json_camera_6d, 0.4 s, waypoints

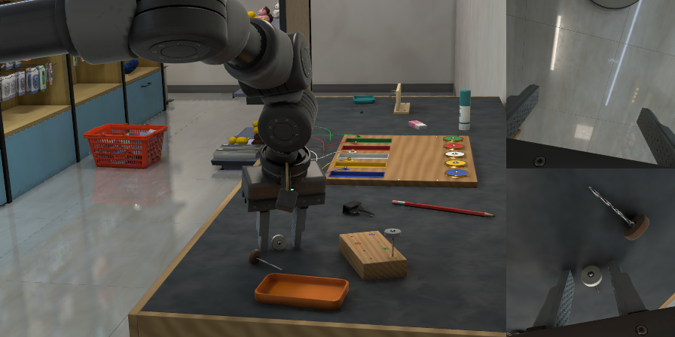R 39 104 1173, -4 83 56, -97 9 -20, 39. L -552 -201 1399, 4 97 26, -98 -2 22, 110. Camera 418, -4 -97 -25
{"right": {"position": [0.039, 0.104, 1.173], "rotation": [0.220, 0.556, -0.802, -0.975, 0.095, -0.201], "gripper": 0.039}, "left": {"position": [-0.552, -0.201, 1.399], "rotation": [-0.214, 0.258, -0.942, -0.976, -0.018, 0.216], "gripper": 0.110}}

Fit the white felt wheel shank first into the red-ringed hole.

{"right": {"position": [0.039, 0.104, 1.173], "rotation": [0.219, 0.555, -0.802, -0.975, 0.095, -0.200], "gripper": 0.000}, "left": {"position": [-0.553, -0.201, 1.399], "rotation": [-0.214, 0.258, -0.942, -0.976, -0.018, 0.216], "gripper": 0.110}}
